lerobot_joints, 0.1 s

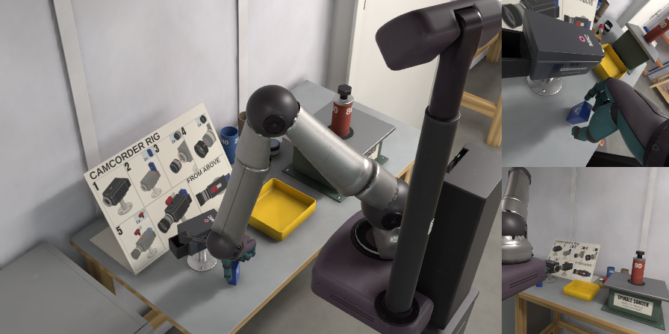R joints -39 47 4 117 123 -47 -21, 380 142 55, 0 0 -100, 40 -91 0, 38, tips 15 10 124, 15 83 125, 6 44 74, -10 40 66, -21 39 60. Torso joints 703. Camera -327 972 1298, 47 -60 -64, -78 -62 0
{"j1.pos": -39.3, "j2.pos": 46.7, "j3.pos": 3.7, "j4.pos": 117.0, "j5.pos": 123.1, "j6.pos": -46.6, "j7.pos": -20.5, "grip.pos": 40, "thumb_x.pos": 15.2, "thumb_y.pos": 10.1, "thumb_z.pos": 124.4, "index_x.pos": 15.2, "index_y.pos": 83.2, "index_z.pos": 125.3, "middle_x.pos": 6.1, "middle_y.pos": 43.8, "middle_z.pos": 73.9, "ring_x.pos": -9.7, "ring_y.pos": 40.0, "ring_z.pos": 66.0, "little_x.pos": -21.3, "little_y.pos": 39.0, "little_z.pos": 59.5, "t1.pos": 702.9}

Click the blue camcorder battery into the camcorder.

{"j1.pos": -39.4, "j2.pos": 46.7, "j3.pos": 3.6, "j4.pos": 117.1, "j5.pos": 123.0, "j6.pos": -46.5, "j7.pos": -20.4, "grip.pos": 35, "thumb_x.pos": 15.2, "thumb_y.pos": 15.2, "thumb_z.pos": 124.4, "index_x.pos": 15.3, "index_y.pos": 78.2, "index_z.pos": 125.3, "middle_x.pos": 6.1, "middle_y.pos": 43.7, "middle_z.pos": 73.1, "ring_x.pos": -9.7, "ring_y.pos": 40.0, "ring_z.pos": 66.1, "little_x.pos": -21.4, "little_y.pos": 39.0, "little_z.pos": 59.8, "t1.pos": 702.9}
